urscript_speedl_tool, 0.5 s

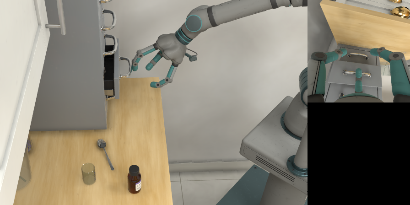R -4 958 1227, -64 77 -5, -19 -23 -95, 80, tips 0 -51 179, 43 25 179, -43 25 179. Camera 1092, 1 67 74, 100 -2 0

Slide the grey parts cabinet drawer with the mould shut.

speedl(in_tool([-0.063, 0.023, 0.056, 0.00, 0.00, 0.00]), a=5)
rq_move(137)
set_thumb([0.000, 0.000, 0.000])
set_index([0.000, 0.000, 0.000])
set_middle([-0.002, 0.001, 0.000])
